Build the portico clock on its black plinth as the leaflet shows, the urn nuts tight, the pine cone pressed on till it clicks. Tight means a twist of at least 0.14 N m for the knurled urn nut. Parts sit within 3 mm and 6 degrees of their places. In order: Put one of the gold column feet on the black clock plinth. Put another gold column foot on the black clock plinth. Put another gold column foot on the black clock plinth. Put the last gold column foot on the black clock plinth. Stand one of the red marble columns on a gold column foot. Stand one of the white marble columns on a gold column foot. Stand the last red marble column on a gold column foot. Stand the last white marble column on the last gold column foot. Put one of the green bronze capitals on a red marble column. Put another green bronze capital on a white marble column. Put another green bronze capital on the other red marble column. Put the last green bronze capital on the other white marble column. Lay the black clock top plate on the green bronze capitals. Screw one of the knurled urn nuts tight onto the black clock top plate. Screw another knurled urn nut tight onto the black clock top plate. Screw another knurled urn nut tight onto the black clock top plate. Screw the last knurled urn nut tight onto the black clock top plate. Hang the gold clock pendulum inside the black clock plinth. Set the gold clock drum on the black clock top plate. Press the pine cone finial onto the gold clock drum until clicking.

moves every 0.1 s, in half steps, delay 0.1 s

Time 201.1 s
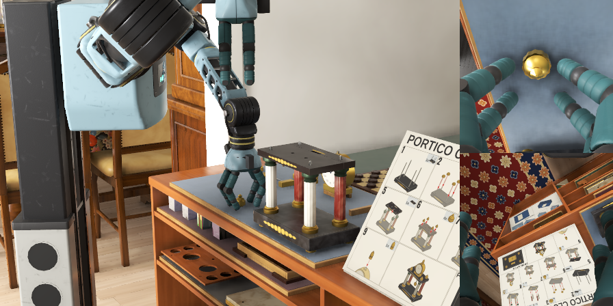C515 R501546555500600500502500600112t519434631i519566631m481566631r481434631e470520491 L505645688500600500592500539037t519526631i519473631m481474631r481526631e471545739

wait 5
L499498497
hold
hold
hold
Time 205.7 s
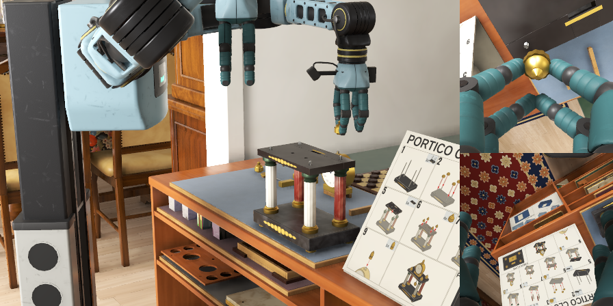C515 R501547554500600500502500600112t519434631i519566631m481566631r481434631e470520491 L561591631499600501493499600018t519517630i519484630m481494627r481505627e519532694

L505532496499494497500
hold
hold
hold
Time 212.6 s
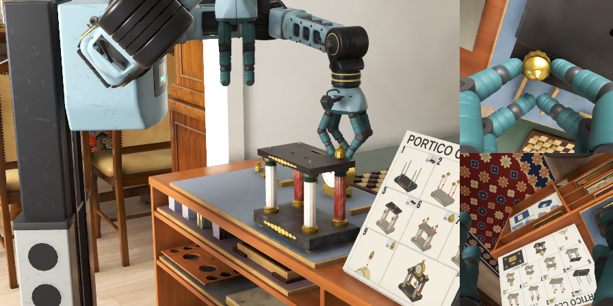C515 R500547555500600500502500600112t519434631i519566631m481566631r481434631e470520491 L556600633500600501412500547026t518521630i519479631m481490627r481509628e518537699

L478500504500368500500t500501501i500497501m500489503r500512503e497496510
L478498499500368500500m500493502r500508502e496496507
L478498495498368499500m500495501e497498505
L480500491498368499500e499500502
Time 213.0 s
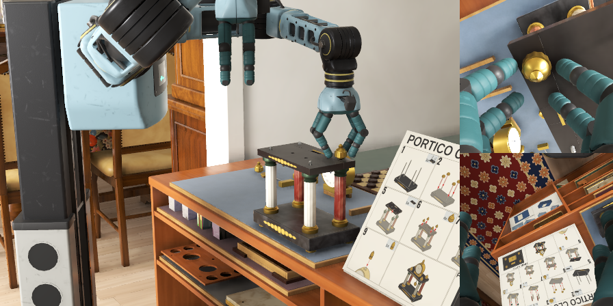C515 R501546555500600500502500600112t519434631i519566631m481566631r481434631e470520491 L553600633500600500405500468033t518524631i519475631m481479631r481522631e517536701

L482498488500368500500e502500496
L485498485500368500500r500501500e505496487
L489500483500368500500
L493500480500368500500
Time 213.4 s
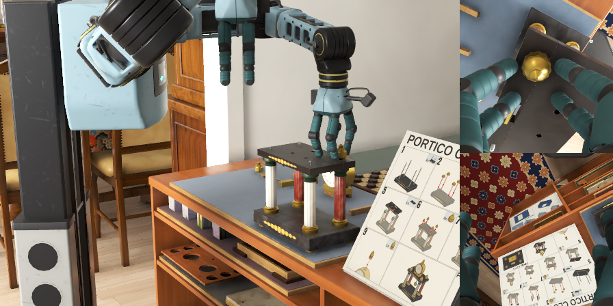C515 R500547555500600500502500600112t519434631i519566631m481566631r481434631e470521491 L550600631500600500458500409032t518524631i519476631m481476631r481523631e517536699

L497498480500368500500
L501498482500368500500
L505498482498368499500
L509498484498368499500
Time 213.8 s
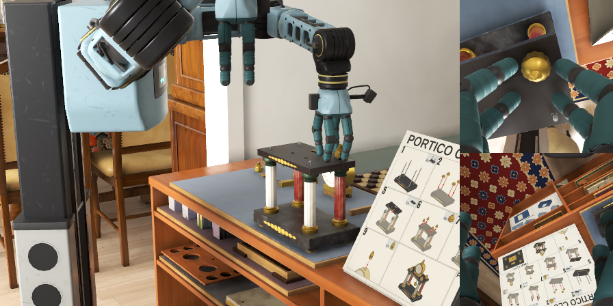C515 R500546555500600500502500600112t519434631i519566631m481566631r481434631e470521491 L550600627500600500537500407032t518524631i519476631m481476631r481524631e519536696

L512500486500368500500
L515500490500368500500
L517500493500368500500
L517498498500368500500e504496488
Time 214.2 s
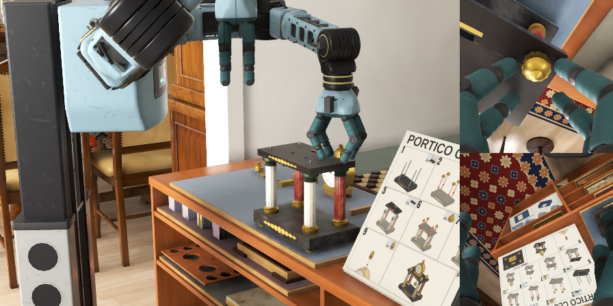C515 R501547555500600500502500600112t519434631i519566631m481566631r481434631e470521491 L553600625500600500593500463032t518524631i519476631m481476631r481524631e520537693

Re497492501 L520498502500368500500e504492488
L519498506501368498500
L518500509501368498500
L513498514500368500500
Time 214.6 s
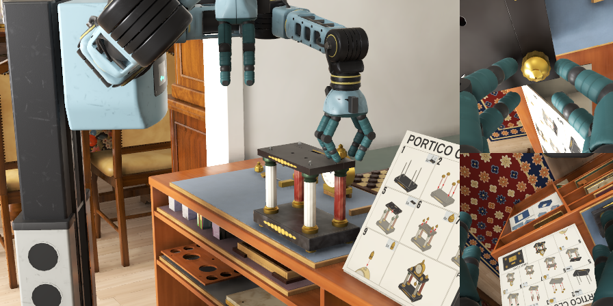C515 R500547555500600500503500600112t519434631i519566631m481566631r481434631e470520491 L556600625500600500590500543032t518524631i519476631m481476631r481524631e520535692

L511498517498368499500
L507498520498368499500
L505498521500370500500
L502498522500382500500
